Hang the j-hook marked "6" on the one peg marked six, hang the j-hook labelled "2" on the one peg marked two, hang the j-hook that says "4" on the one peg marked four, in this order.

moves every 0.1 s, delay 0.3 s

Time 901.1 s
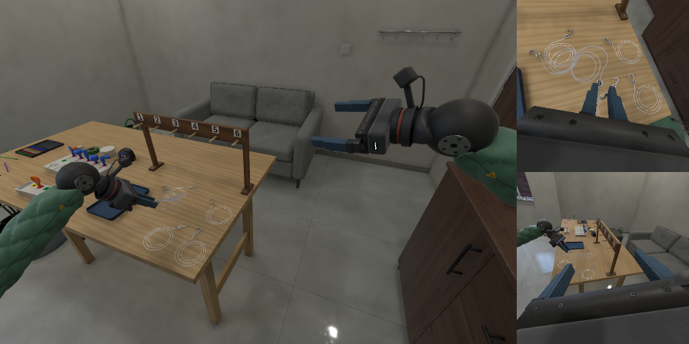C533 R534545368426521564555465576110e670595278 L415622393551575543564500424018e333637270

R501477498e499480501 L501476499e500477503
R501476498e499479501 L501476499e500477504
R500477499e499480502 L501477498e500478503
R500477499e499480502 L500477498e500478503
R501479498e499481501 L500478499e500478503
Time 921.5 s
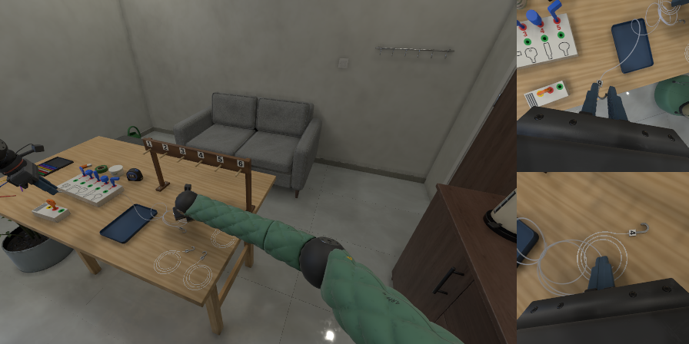C533 R424680436476581553591500542000e540619332 L314631418530592525564500423018e313538284

hold
hold
hold
hold
hold
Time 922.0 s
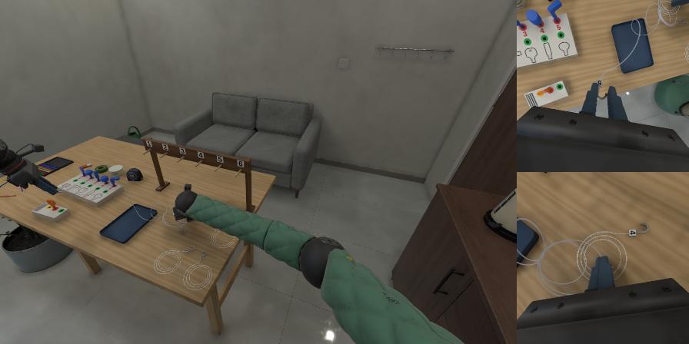C533 R424680436476581553591500542000e540619332 L314631418530592525564500423018e313538284

hold
hold
hold
hold
hold
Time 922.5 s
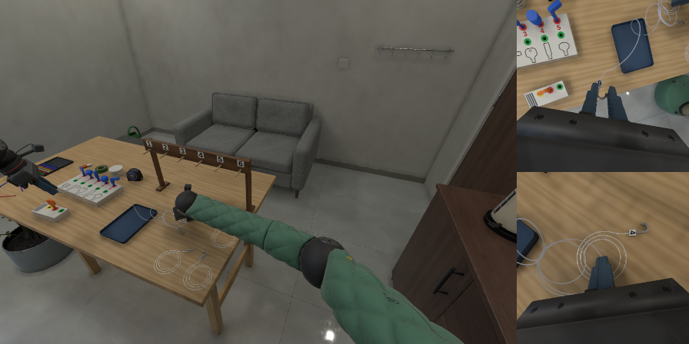C533 R424680436476581553591500542000e540619332 L314631418530592525564500423018e313538284

hold
hold
hold
hold
L498497498
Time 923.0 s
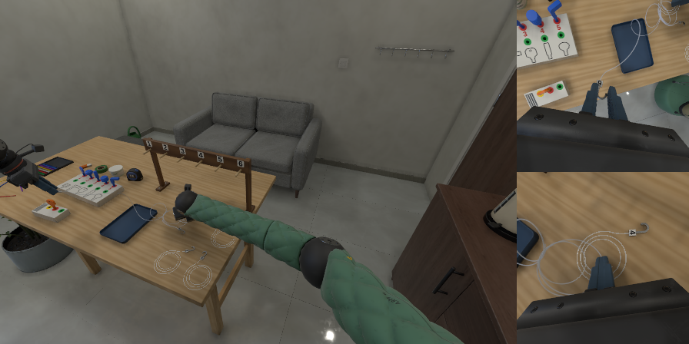C533 R424680436475581553591500542000e540619332 L314631418530592525564500423018e313538284

L494495497
L489493496500499500500
L484491495
L478490494500499501500e500513505
L474488493500498501500e499515504
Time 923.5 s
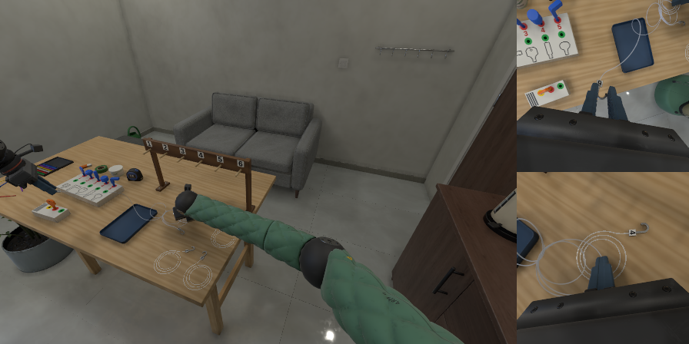C533 R424680436475581553591500542000e540619332 L312631418530592525564500423018e313538284

L470486492e500512505
L467484491500498501500e500511507
L465485490499498501500
L464484491500498501500
L464485491500498501500
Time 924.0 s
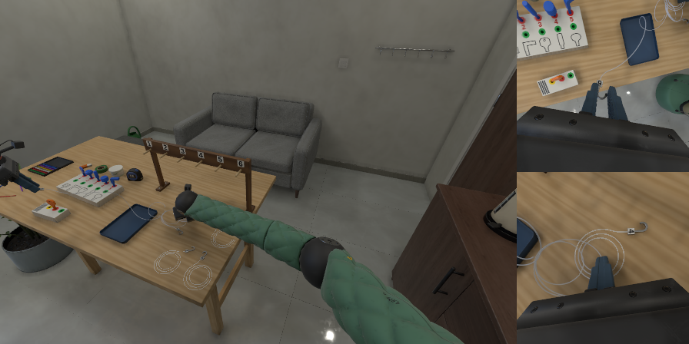C533 R424680436476581553591500542000e540619332 L300626416529592525566500425018e313537282

L464484491500498501500
L465484491499498501500
L466485490499498501500
L469486491500498501500
L471487492500498501500
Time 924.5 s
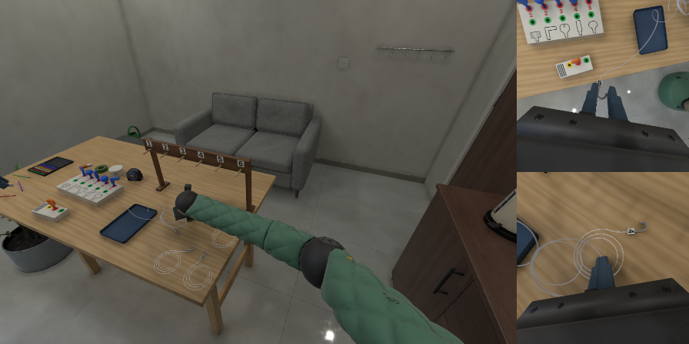C533 R424680436476581553591500542000e540619332 L280619412528593526569500427018e313537282

L477489493
L483490494500499501500
L489492495
L494495496
hold
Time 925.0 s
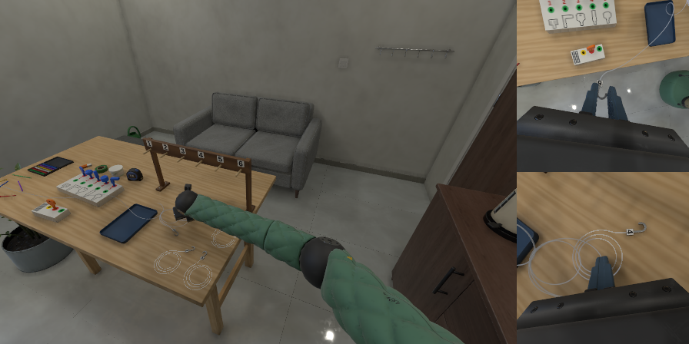C533 R424680436476581553591500542000e540619332 L263613409526593526571500429018e313540284

L501497497500500501500
hold
L502496498
hold
hold
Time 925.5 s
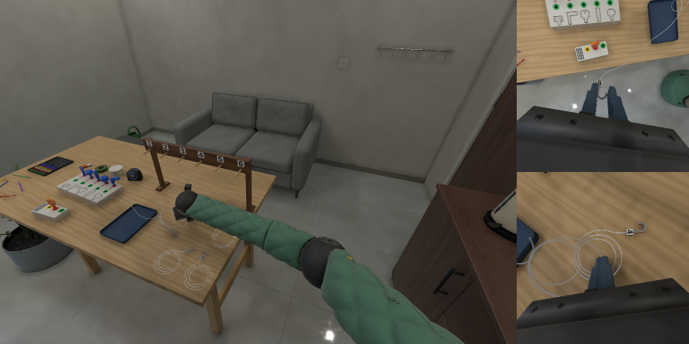C533 R424680436476581553591500542000e540619332 L259611407525593525571500430018e313541285

hold
hold
hold
hold
hold
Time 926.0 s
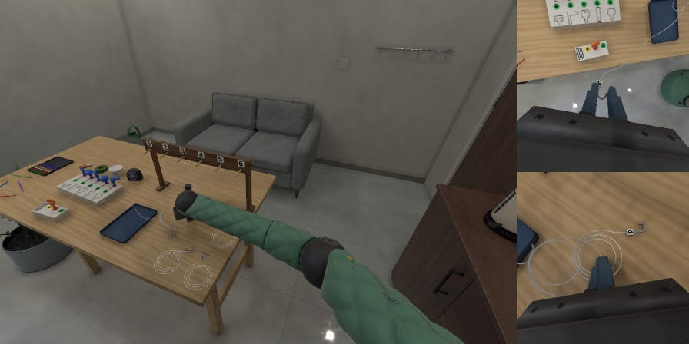C533 R424680436476581553591500542000e540619332 L259611408525593525571500430018e313541285

hold
hold
hold
hold
hold
hold
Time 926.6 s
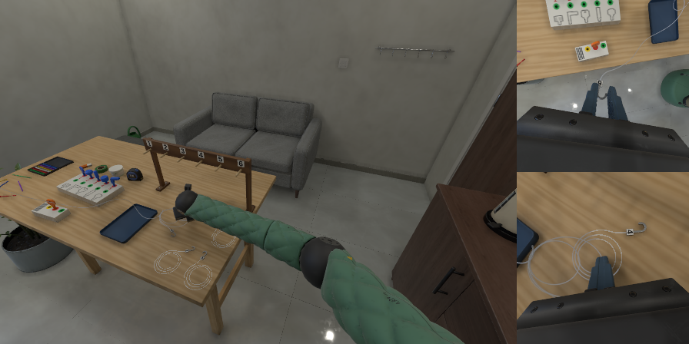C533 R424680436476581553591500542000e540619332 L259611408525593525571500430018e313541285

hold
hold
hold
L499496497
L495494496
L490492494501499500500
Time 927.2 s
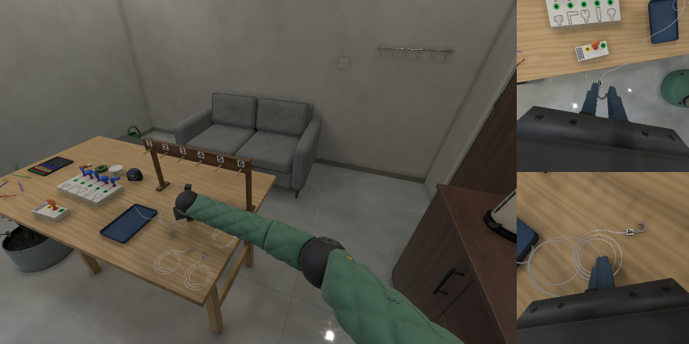C533 R424680436476581553591500542000e540619332 L259611408525593525571500430018e313541285

L486490492
L482488490500499500500
L480488490500498501500
L482490490
L485490489500499500500
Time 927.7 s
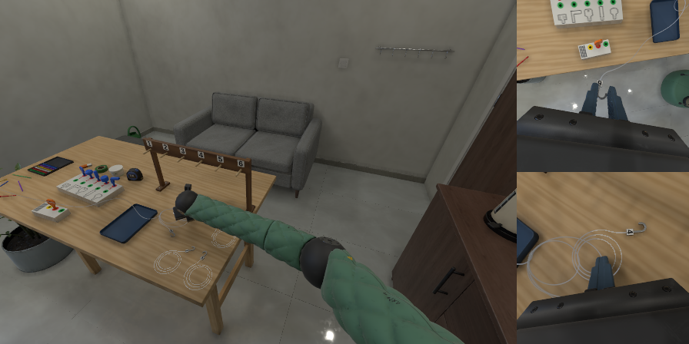C533 R424680436476581553591500542000e540619332 L254609406525593526572500431018e313543286

L490493490
L496496492
hold
hold
hold
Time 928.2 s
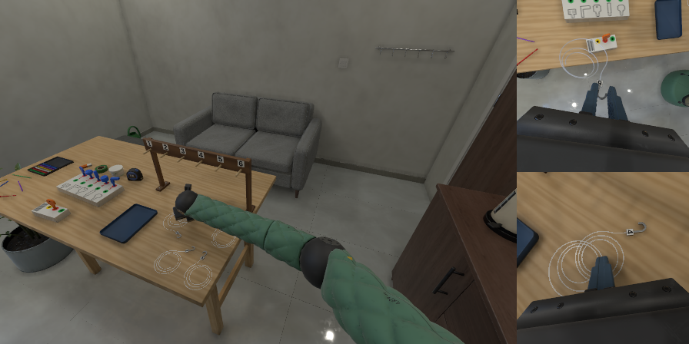C533 R424680436476581553591500542000e540619332 L244605403525593526574499432018e314550291

hold
hold
hold
hold
hold
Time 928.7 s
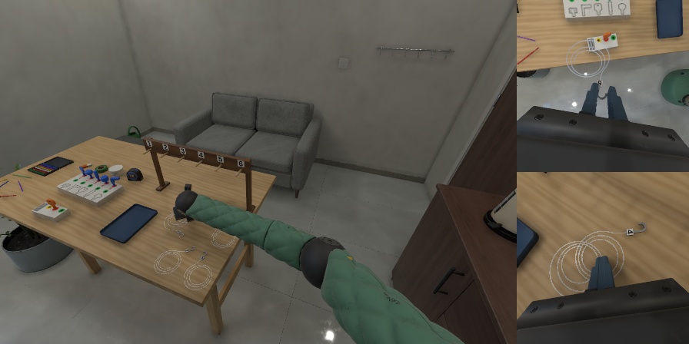C533 R424680436475581553591500542000e540619333 L243605403525593526574499432018e314551292

hold
hold
hold
hold
hold
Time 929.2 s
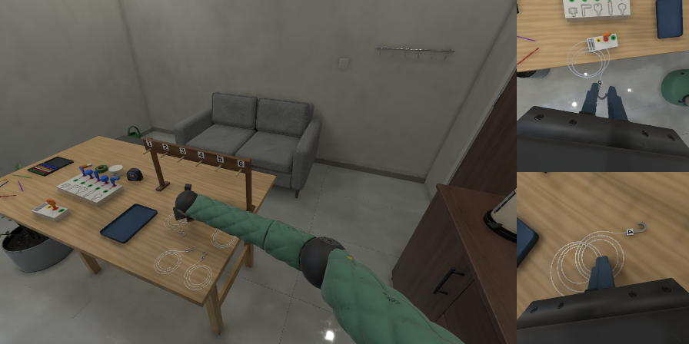C533 R424680436476581553591500542000e540619332 L243605403525593526574499432018e314551292

hold
hold
hold
hold
hold
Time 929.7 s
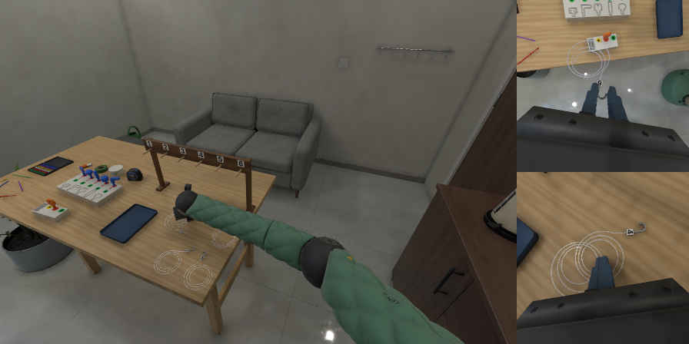C533 R424680436476581553591500542000e540619332 L243605403525593526574499432018e314551292

hold
hold
hold
hold
hold
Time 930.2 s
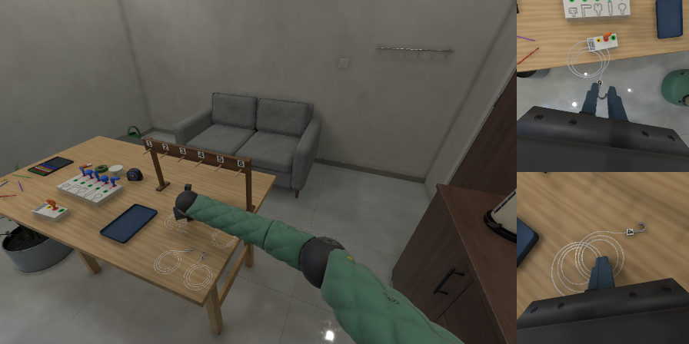C533 R424680436476581553591500542000e540619332 L243605403525593526574499432018e314551292

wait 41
R501498499500500500516 L507498496
R501497499 L511499499501500500500
L519500504502499500500
R501497498 L526501509503499499500
R501495497 L535501513504499498500
R502493497501500500500 L543503518505499497500
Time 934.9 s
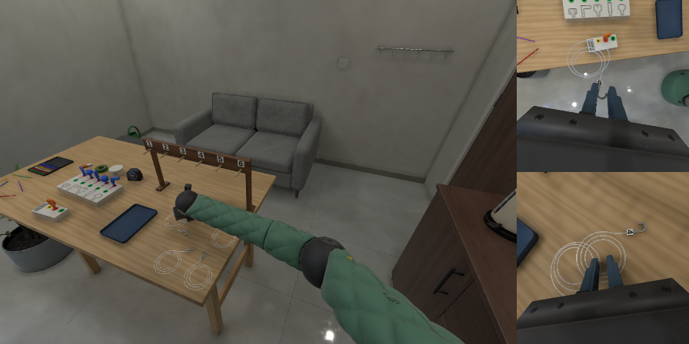C533 R424680436476581553591500542016e541619332 L245605405525593527574499433018e314548290

R504490495 L548504521505498497500
R507487491501499501500 L551506524505498496500
R510482487501499501500 L552506524505498496500
R515479483501499501500 L553506523505499497500
R518474478502498501500 L554505520504499497500
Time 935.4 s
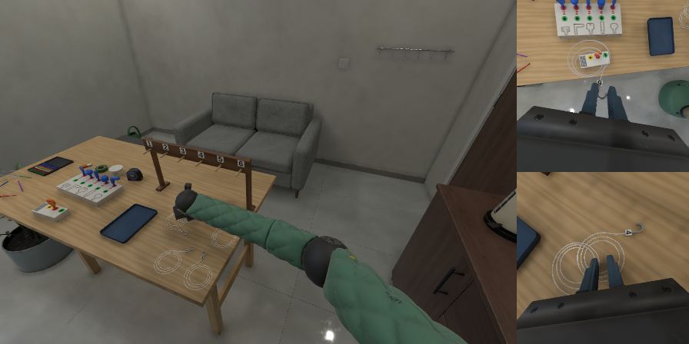C533 R425678435476581554591500542016e542619333 L263608413528590532576500435018e313541286

R522473474502497501508 L553504518503498497500
R526471470502497501500 L554504517503498498500
R531471467502497501500 L556505516503498498500
R534474466501497501500 L555505513503498498500
R537476466501497501500 L555506511502498499500
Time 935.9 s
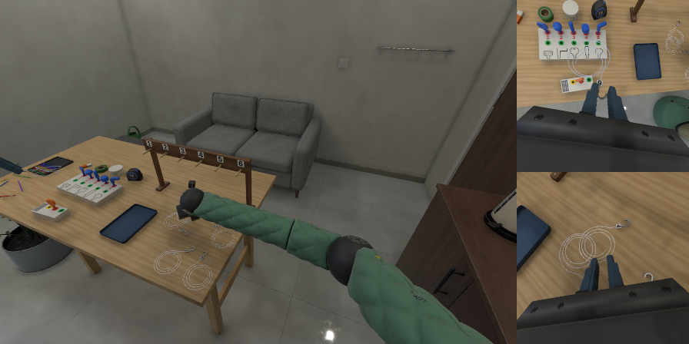C533 R432667425472579555590500544016e559620333 L290613425532586539578500437018e313539284

R540479468501497501500 L555505510501498499500
R542482470501498501500 L555504508501497499500
R545484471501498501500e546497489 L556504506501497500500
R547486472501498501500e547495487 L556503504500498501500
R550488473502498500500 L557504503499498501500
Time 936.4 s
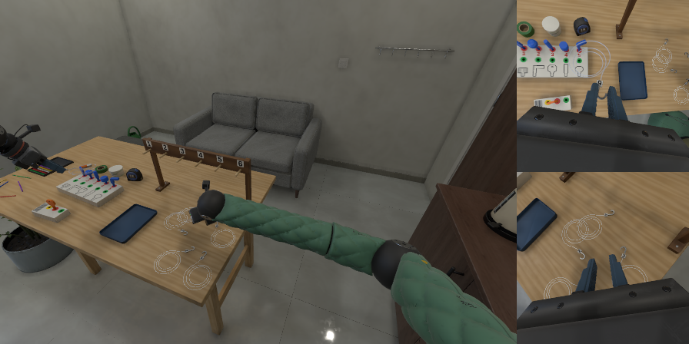C533 R450654408468576557587500549024e586620330 L319617433532584544580500440018e312538285

R549490474501498500500 L555504501499498501500
R548490475501499501500 L555503499498498501500
R546491476501499501500e543496478 L555501498497498501500
R541492479501499501500e538494480 L555502496497497501500
R535493483501499501500e532494482 L555502495497497502500
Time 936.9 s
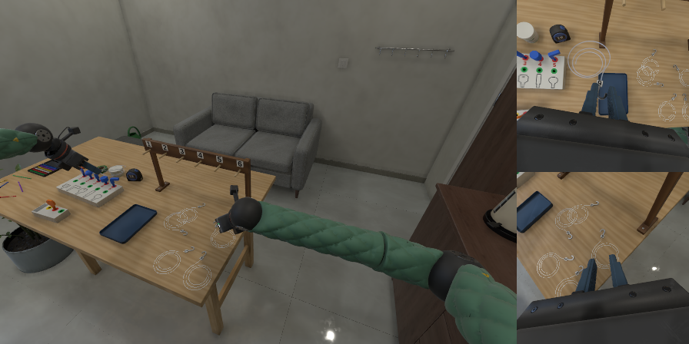C533 R477646392465574558585500552024e618619318 L352620435528585544583501445018e313544290

R528494485 L555502494496498503500
R522495488500499500500 L555501494495498503500e512551529
R515496492 L556500493495497503500e515551530
R510497495 L556500492494497503500e519551533
R505498496 L555501491493498503500e523549536
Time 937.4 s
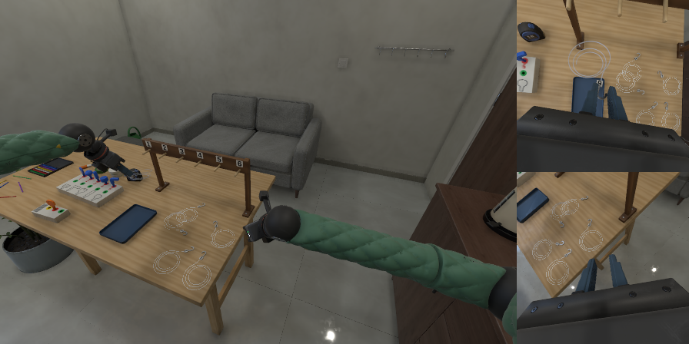C533 R495643383463572559585500553024e633617309 L379622434524588540586501448018e314558296

R502498498501500500500 L557499491493498504500e528548540
L555499491493498504500e532546541
L556499491493498504500e536542543
L555498492492497504500
R501499498 L556497492492497504500
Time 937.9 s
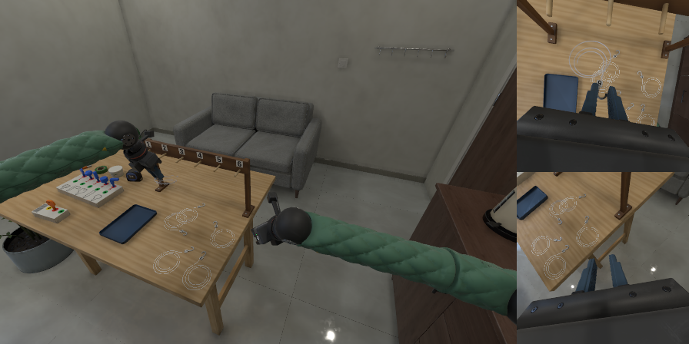C533 R499642380463572559584500554024e637616305 L411623429515594530588500453018e326585316

L556497493491498504500
L555497493491498505500
L556497495491498505500
L555497496491498504500e547502543
L552497497492497504500e539482541
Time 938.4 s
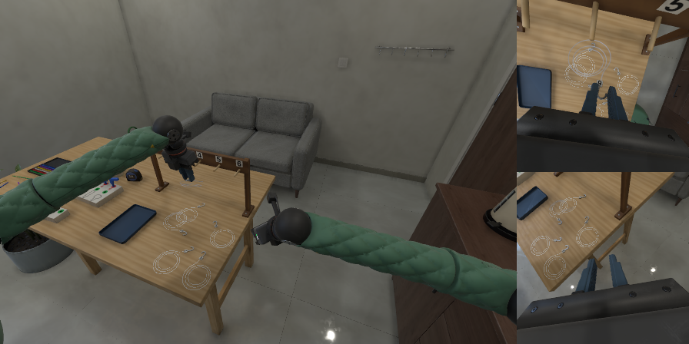C533 R499642380463572559584500554024e637616305 L438623425508598517590500457018e343598333

L546495498493497503500e534473537
R500498498 L538496498493499502500e529476530
L528496498495499501500e524481523
L518497499497499501500e517488515
L510498499e512492510
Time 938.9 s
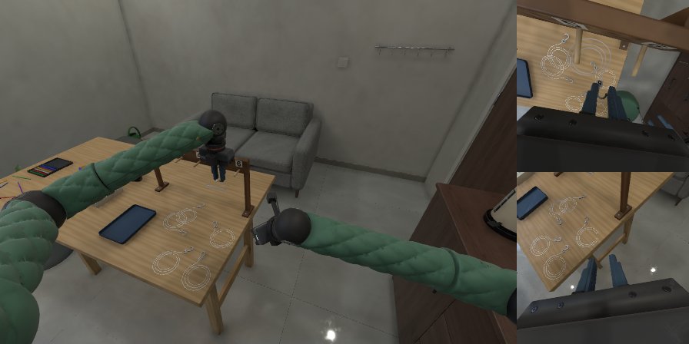C533 R498642380463572559584500554024e636616305 L466622424499600502592502461018e364595353

L505498499e508493507
Le505494505
L501497499500500500500
hold
hold
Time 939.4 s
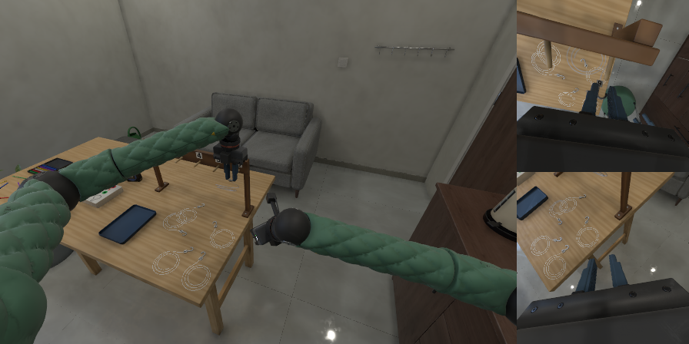C533 R498642380463572559584500554024e636616305 L474622424497600496592501462018e370586360

hold
hold
R500499499 L500499498
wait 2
L501498498
hold
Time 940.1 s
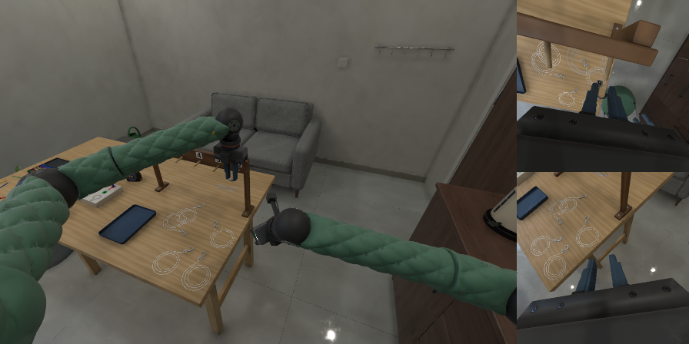C533 R498642380463572559584500554024e636616305 L474622423497600496592501462018e369586360

L501498499
L501498501
L502498503
R500499499 L504497507
L506497510
L506497511
L505498510
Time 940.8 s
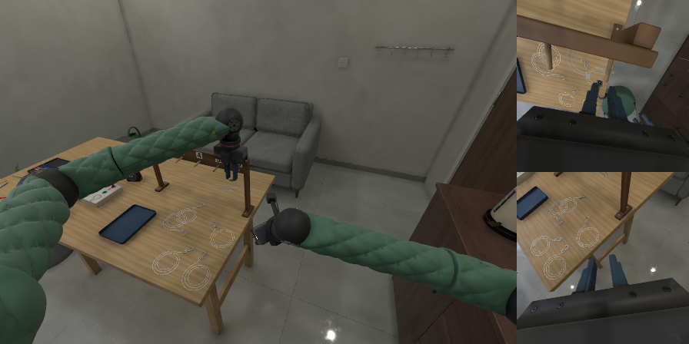C533 R498642380463572559584500554024e636616305 L475622424497600496592501462018e370586361

L505498510
R500498498 L505498510
L505498509
L504499508
L503500504
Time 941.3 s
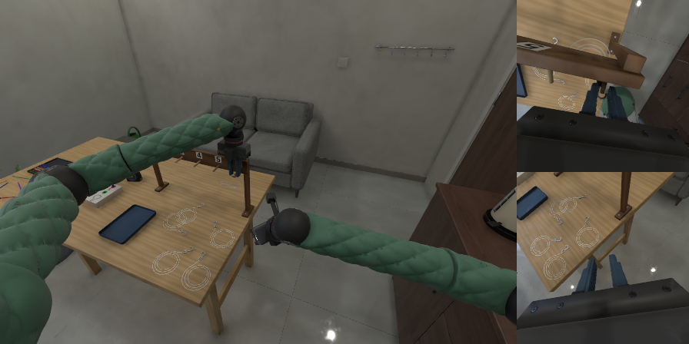C533 R498642380463572559584500554024e636616305 L477622431497600496592501462018e376585364

L502500501
L501499500
hold
hold
hold
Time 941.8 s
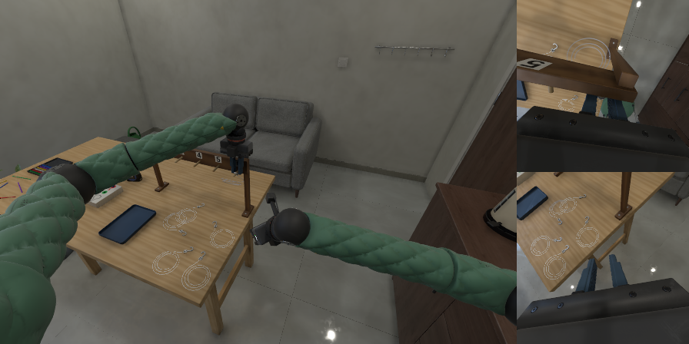C533 R498642380463572559584500554024e636616305 L479622434497600496592501462018e378586365

L501498498500500500515
hold
hold
hold
hold
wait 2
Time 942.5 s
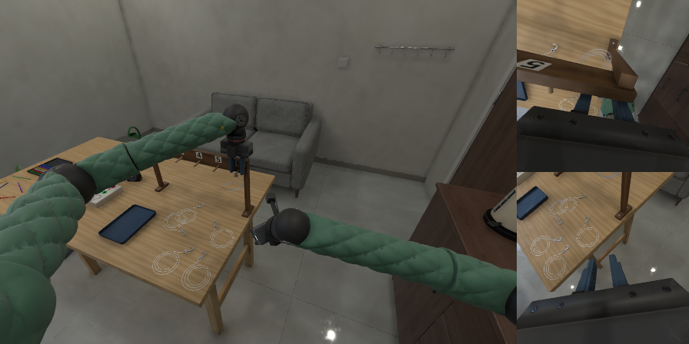C533 R498642380463572559584500554024e636616305 L479622434497600496592501462033e378586365

hold
L500497498
L500495497502500499500
L499492495504500498500
L497491491506500498500
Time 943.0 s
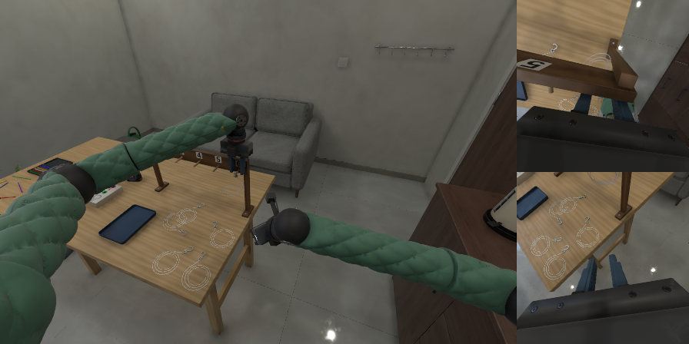C533 R498642380463572559584500554024e636616305 L479622434497600496592501462033e378586365

L495491484510499497500
L493493480512499495500
L490497478513498495500
L488503478513495495500
L486509482512491496500
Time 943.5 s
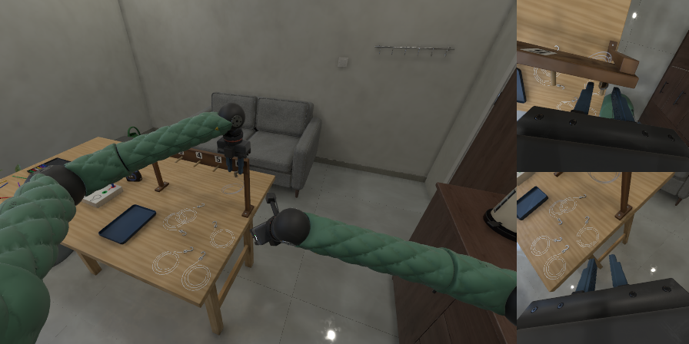C533 R498642379463572559584500554024e636616305 L477619429502600508593502462033e367585359

L484514486510488497500
L483518491508485498500
L482521493507483498500
L482521495507483499500
L482521495507482500500
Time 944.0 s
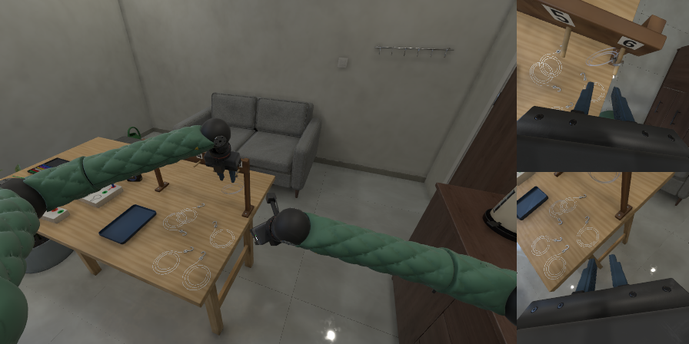C533 R498642380463572559584500554024e636616305 L470622422506596528597501474033e355587350

L482521496506481500500
L481521496506481501500e496507494
L481521496507482501500
L481522495506482502500
L480522494506481502500
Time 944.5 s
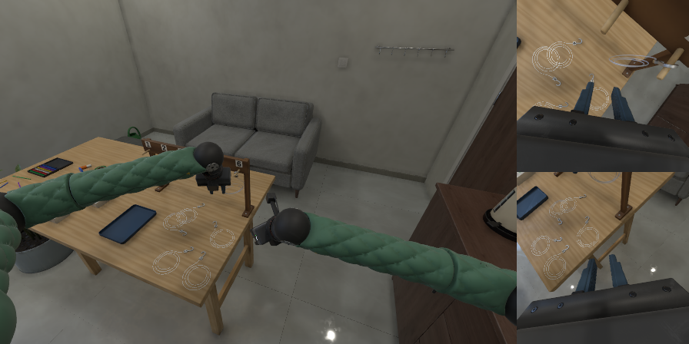C533 R498642380463572559584500554024e636616305 L459636420495591541599500511033e348591342

L480521495506481503500
L480522494506482503500
L480522494506482503500
L480520494506482504500
L481520494505482504500
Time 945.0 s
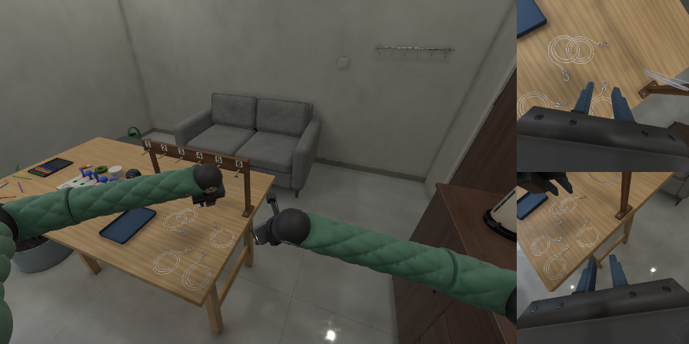C533 R498642380463572559584500554024e636616305 L449647418479586547591500541033e347595339

L481520494505482504500
L480522493505481505500
L480521493504481506500e511510506
L481521492503482506500e510501510
L481519493504482505500e510497512
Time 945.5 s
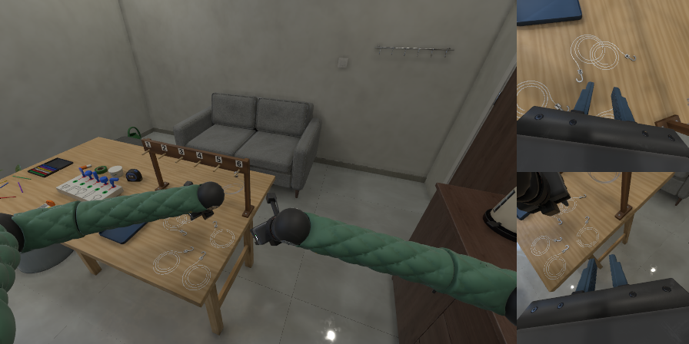C533 R498642380463572559584500554024e636616305 L437661415456578543570500572033e349603337

L482518493503483505500e511498512
L486515493502486504500e511498511
L489511495502489504500e510496511
L492507496501493503500e508496510
L496503497500495501500e507497508
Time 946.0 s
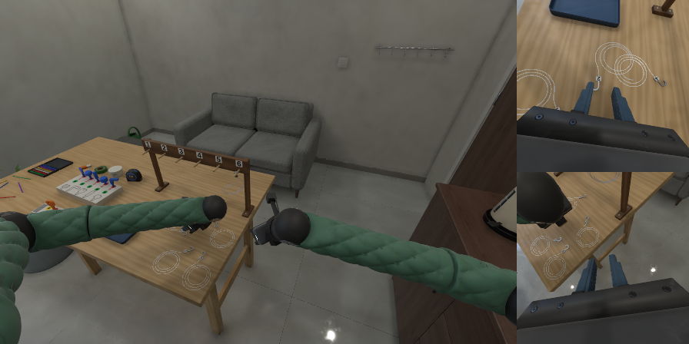C533 R498642380463572559584500554024e636616305 L427671412438572532545500589033e351602340

L499500498e506497507
L500499499e506496507
Le504498505
hold
hold
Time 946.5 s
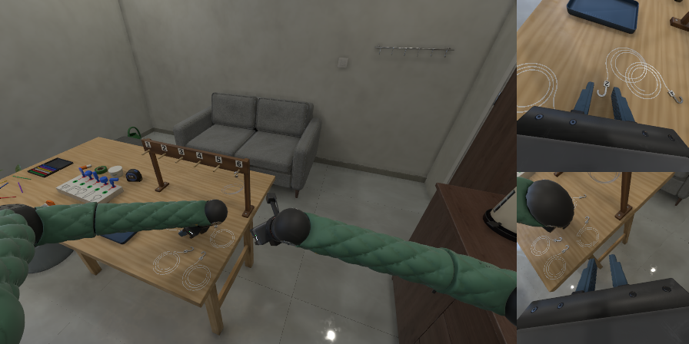C533 R498642380463572559584500554024e636616305 L423676411431569524533500594033e354598344

hold
L498500499
L496503501501499501500
L496505501
L497507501
L499505500
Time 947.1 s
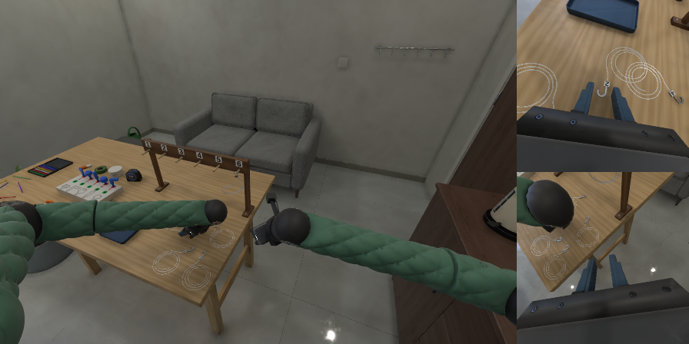C533 R498642380463572559584500554024e636616305 L423676411432569524534500594033e353598344

L500502500
hold
L500499499500500500467
hold
hold
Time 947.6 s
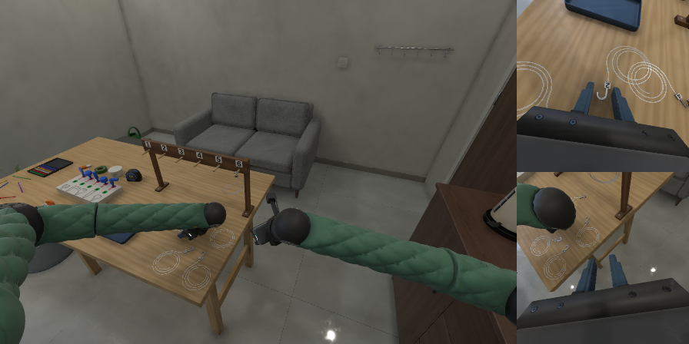C533 R498642380463572559584500554024e636616305 L421680412431568524533500594034e354599344

hold
L501498499
L500497499
L500494499500502500500
L497490498500505499500
L495488498499509498500
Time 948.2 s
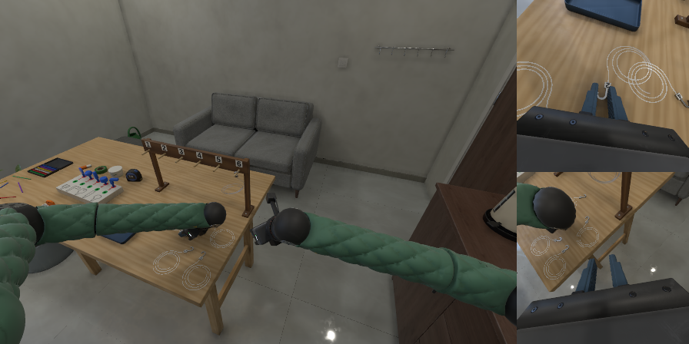C533 R498642380463572559584500554024e636616305 L421680412431568524533500594018e354599344

L493487497499512498500
L493488497499514498500
L494492498499511498500
L496495498499507498500
L499496499
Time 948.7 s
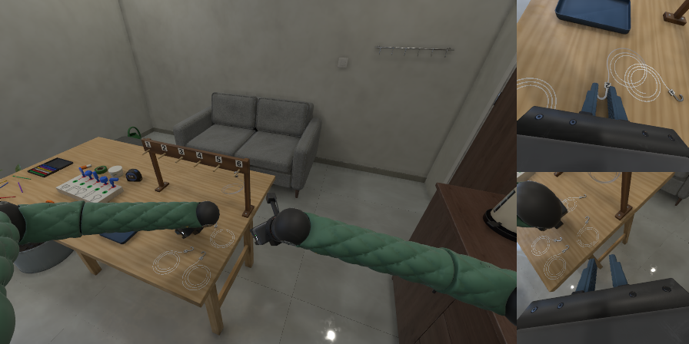C533 R498642380463572559584500554024e636616305 L419675411438570535549500587018e346593339

L500497499500501500500
hold
hold
L499498499500501500500
L498497499500503500500
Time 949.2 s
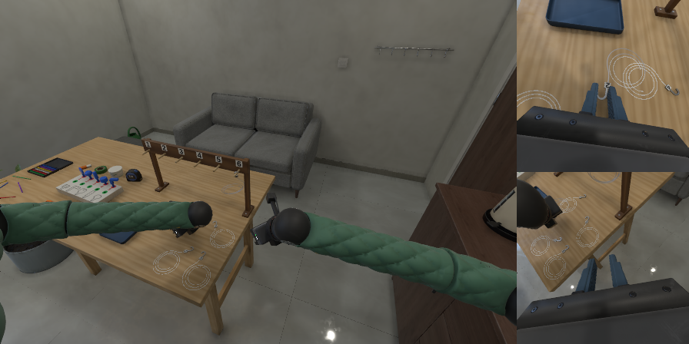C533 R498642380463572559584500554024e636616305 L417673411442572538555500584018e343591337

L495495499500507500500
L493494499499511499500
L491493499498515499500
L490492499498518499500
L489491500498519498500
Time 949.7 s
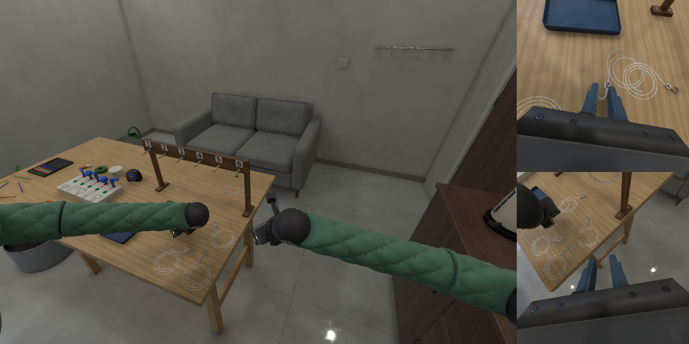C533 R498642380463572559584500554024e636616305 L416673411445572542561500579018e341590335

L489490500498519498500
L489491499498519498500
L489491499498519499500
R499499501 L488491498498520499500
R495500503500501500500 L489491498498520498500
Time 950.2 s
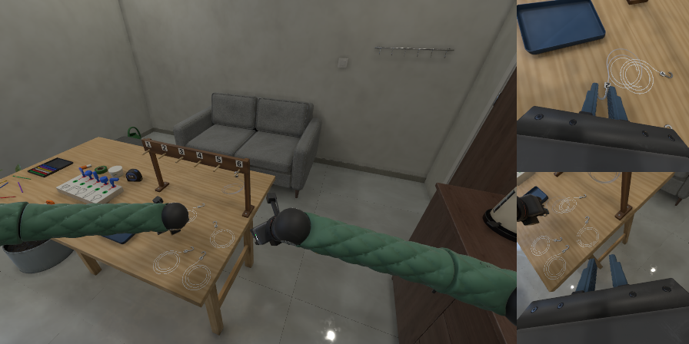C533 R498642380463572559584500554024e637616305 L410669412463575554583501555018e331581324

R488503507499502500500 L489491498498520498500
R482505512499503500500 L489490499498520498500
R475507519499505499500 L489491500498519499500
R468509524498506499500e457507525 L489490501498519499500
R463511527498507499500e451507526 L490490504498519500500
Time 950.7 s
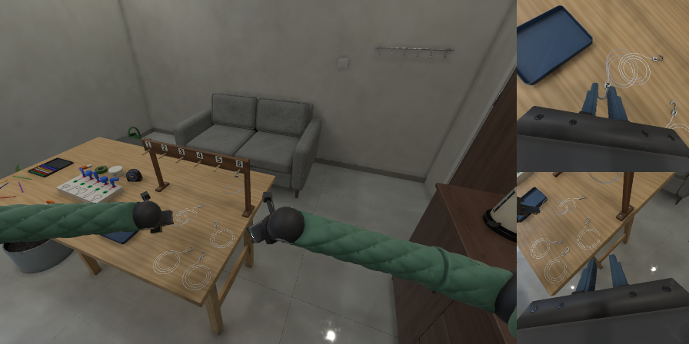C533 R495644383464572559585500552024e634617308 L404665412486578561598501522018e320571310

R460512529499508499500e447507525 L490489506498520500500
R459513529499508499500e444507523 L491489506498520500500
R458512530498508500500e442506522 L490489506498519501500
R458513530498508500500 L492489507498519501500
R458514530498507499500 L491489507498520501500
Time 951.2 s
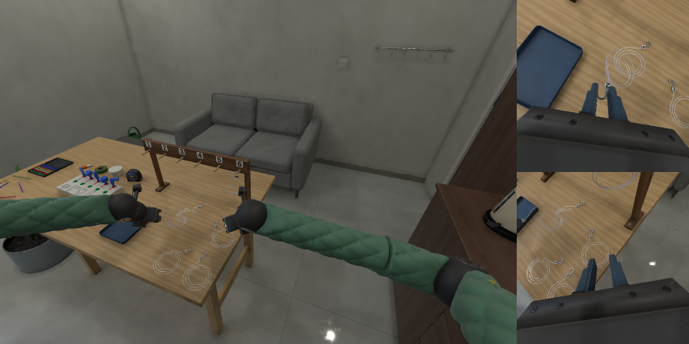C533 R476651398472575560591500542024e612621319 L398661414508581558599501486018e315564299

R460514530498507499500 L491489506498519501500
R459516531498507499500 L491489506498520501500
R461517530498506499500e440487515 L491490506498520501500
R461518529498506500500e440477517 L490489507498520501500
R466516528499506500500e444470517 L491489506498519501500
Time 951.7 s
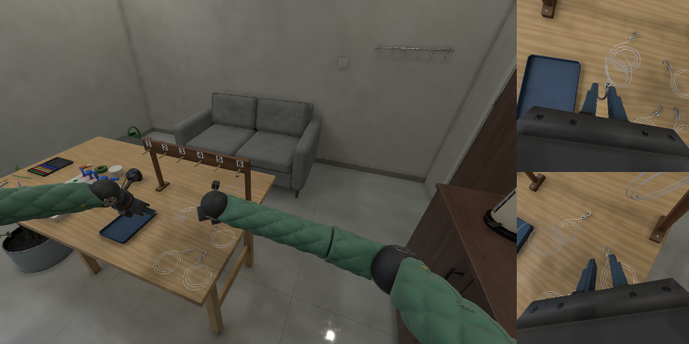C533 R452660417483578560596500527024e577623330 L393656419527584547586501448018e314560295

R472515523499505500500e447477511 L492489505498519501500
R479510518499503500500 L492490504499517501500
R485507512499502500500 L494491503499514501500
R491504507 L496493502499510501500
R495501504500501500500 L497495501499506501500
